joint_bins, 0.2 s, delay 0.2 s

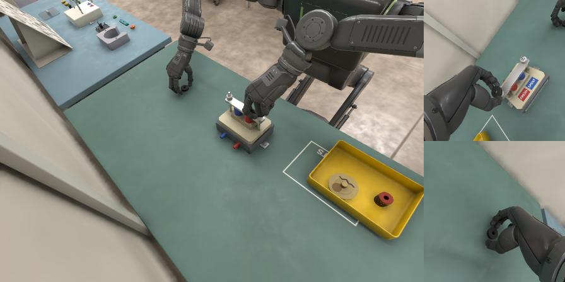R joints 119 77 -114 126 -121 60 -121, 471 -314 16, 0 0 -100, 100 0 0, 37, tips 15 21 125, 24 73 125, 7 72 125, -10 40 66, -22 39 59. L joints 133 36 -106 118 -97 62 -118, 470 55 147, 0 1 -100, -91 42 1, 23, tips 16 -27 124, 24 -64 126, 6 -66 125, -10 -43 56, -22 -42 51. Torso joints 177. Base. Camera 795 287 606, -31 -47 -83, -71 69 -13

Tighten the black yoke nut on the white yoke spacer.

128 128 128 128 128 128 128 99 128 128 128 128 128 128 128 128 128 128 128 128 128 128 128 128 128 128 128 128 128 128 21 128 133 130 129 125 128 128 126 129 128 128 128 128 128 128 128 128 128 128
